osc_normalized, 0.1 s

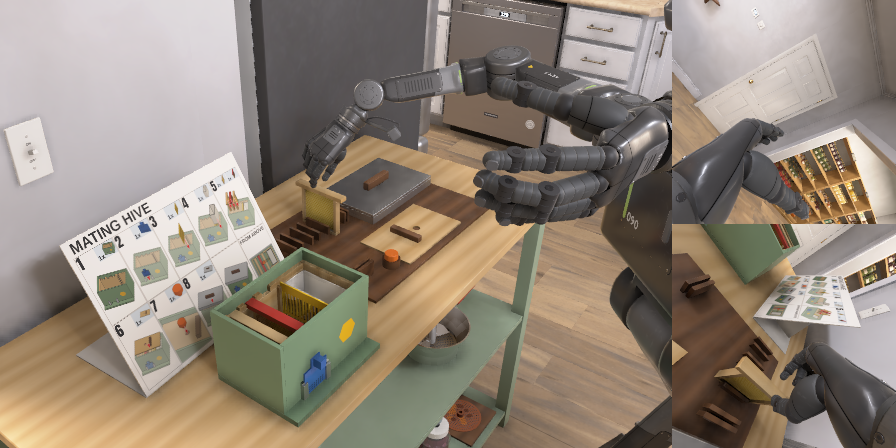R 526 -556 140, 25 -26 -93, 72 70 0, 14, tips 15 27 124, 15 67 125, 7 44 74, -10 40 66, -21 40 60. L 466 348 669, 93 -32 16, -34 -93 16, 96, tips 15 12 123, 21 -106 124, 4 -106 125, -13 -107 122, -28 -104 102. Camera 655 825 889, -10 -84 -53, -99 12 0

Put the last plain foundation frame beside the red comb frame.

[0.004, 0.003, -0.043, -0.006, 0.001, 0.000, 0.65, 0.000, 0.000, 0.000, 0.000, 0.000, 0.000, 0.000, 0.000, 0.000, 0.000, 0.000, 0.000, 0.000, 0.000, 0.000, 0.000, 0.000, 0.000, 0.000, 0.000, 0.000, -1.00, 0.000, 0.000, 0.000, 0.000, 0.000, 0.000, 0.000, 0.000, 0.000, 0.000, 0.000, 0.000, 0.000, 0.000, 0.000]
